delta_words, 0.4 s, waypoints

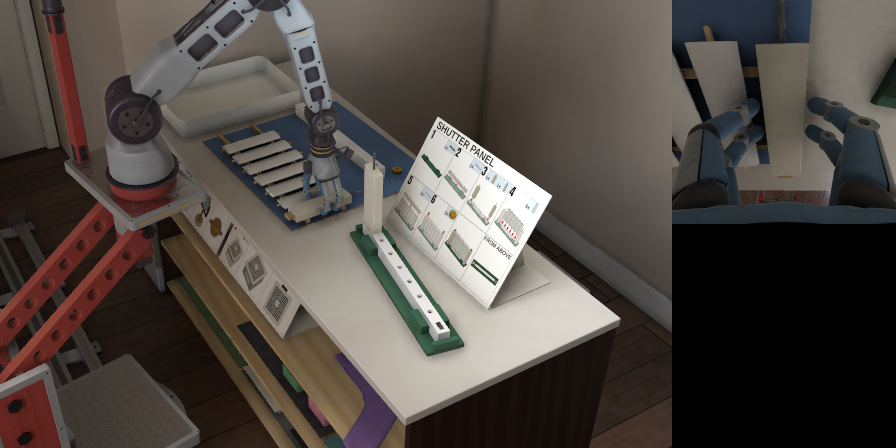R -41 1365 1996, 0 100 -1, 53 0 -85, 53, tips 18 -34 147, 18 34 146, -18 34 147, -18 -34 146. Base. Camera 1404, 0 58 81, 100 0 0

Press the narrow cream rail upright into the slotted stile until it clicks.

R right 0 ccw 1 close 7t500504500i500495500m500496500r500504500 B500500500
